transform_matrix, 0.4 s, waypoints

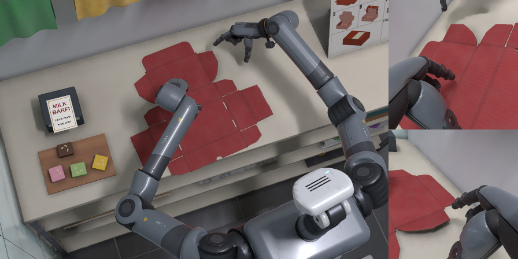R 714 -171 68, -15 39 -91, 82 56 10, 71, tips 17 -12 122, 29 106 123, 6 44 75, -13 40 67. L 615 68 50, -15 3 -99, -82 55 14, 71, tips 17 13 122, 29 -105 124, 6 -44 75, -13 -40 67. Base. Camera -21 435 1779, 29 -20 -94, -42 -91 6
right matrix: -0.550 0.821 -0.154 0.714 0.731 0.563 0.387 -0.171 0.404 0.100 -0.909 0.068; gripper: 0.071; thumb: 0.017 -0.012 0.122; index: 0.029 0.106 0.123; middle: 0.006 0.044 0.075; ring: -0.013 0.040 0.067
left matrix: -0.544 -0.825 -0.154 0.615 -0.836 0.547 0.026 0.068 0.063 0.143 -0.988 0.050; gripper: 0.071; thumb: 0.017 0.013 0.122; index: 0.029 -0.105 0.124; middle: 0.006 -0.044 0.075; ring: -0.013 -0.040 0.067
base: 0.000 0.000 0.000

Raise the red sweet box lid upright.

right matrix: -0.392 0.898 -0.200 0.708 0.768 0.439 0.467 -0.179 0.507 0.030 -0.862 0.047; thumb: 0.017 -0.013 0.121; middle: 0.006 0.044 0.076; ring: -0.013 0.041 0.067
left matrix: -0.436 -0.885 -0.162 0.532 -0.897 0.442 0.000 0.081 0.071 0.145 -0.987 0.048; index: 0.029 -0.104 0.124
